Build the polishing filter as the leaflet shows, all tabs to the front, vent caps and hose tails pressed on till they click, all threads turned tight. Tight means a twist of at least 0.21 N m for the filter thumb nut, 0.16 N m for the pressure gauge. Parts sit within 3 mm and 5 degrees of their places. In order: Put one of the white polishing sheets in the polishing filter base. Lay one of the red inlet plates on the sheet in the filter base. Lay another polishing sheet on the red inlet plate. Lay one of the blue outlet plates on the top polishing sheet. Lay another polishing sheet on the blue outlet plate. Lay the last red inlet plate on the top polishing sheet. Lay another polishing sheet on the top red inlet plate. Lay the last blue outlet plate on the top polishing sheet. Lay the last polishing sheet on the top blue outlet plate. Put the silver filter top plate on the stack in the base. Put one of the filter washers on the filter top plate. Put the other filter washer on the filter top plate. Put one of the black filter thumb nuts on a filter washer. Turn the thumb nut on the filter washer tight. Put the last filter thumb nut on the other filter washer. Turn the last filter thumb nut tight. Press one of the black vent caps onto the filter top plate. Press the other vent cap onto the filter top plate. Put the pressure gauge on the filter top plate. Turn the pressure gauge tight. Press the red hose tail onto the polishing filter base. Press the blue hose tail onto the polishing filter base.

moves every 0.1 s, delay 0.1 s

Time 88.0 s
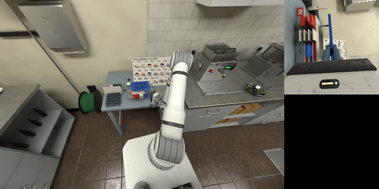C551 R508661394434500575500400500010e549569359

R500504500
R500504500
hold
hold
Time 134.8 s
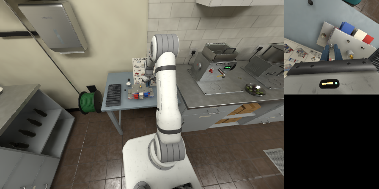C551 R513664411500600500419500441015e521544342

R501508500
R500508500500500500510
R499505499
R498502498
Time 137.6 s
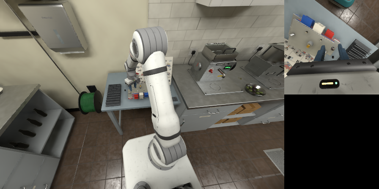C551 R479654393501600500427500431040e505535328

hold
hold
B504500500
B510500500
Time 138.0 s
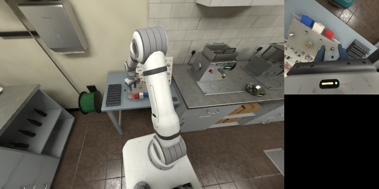C550 R479654393500600500428500431040e505535329

B517500500
B523500500
B529500499
B535500499
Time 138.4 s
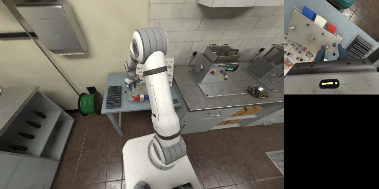C550 R479654393500600500428500431040e505535329

B540500499
B543500499
B545500499
B547500498
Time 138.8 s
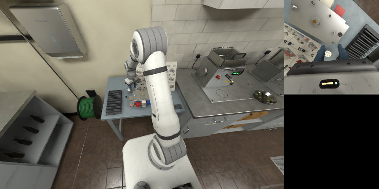C551 R479654393500600499428500431040e505535328

B547500498
B545500498
B543500498
B540500498
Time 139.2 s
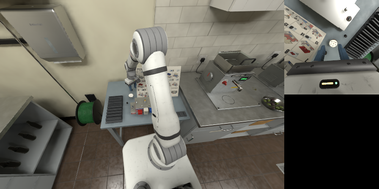C551 R479654393500600499428500431040e505535328

B535500498
B529500497
B524500497
B517500497
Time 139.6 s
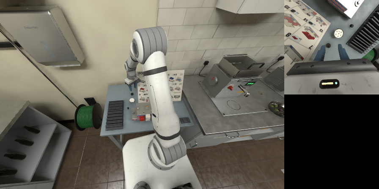C551 R479655393500600499428500431040e506535327

B509499497
hold
hold
hold
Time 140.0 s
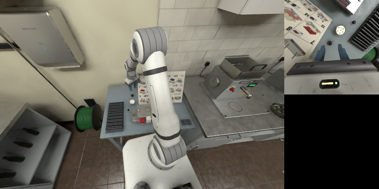C551 R479654393500600499428500431040e505535328

hold
hold
hold
R483508512500499500500 B500500500
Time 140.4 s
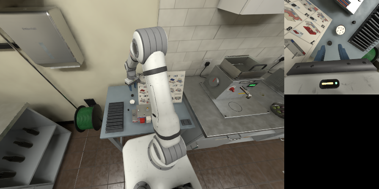C551 R479654393500600499428500431040e505535328

R469519524
R476535526500499500500
R496544519501499500500
R510548511
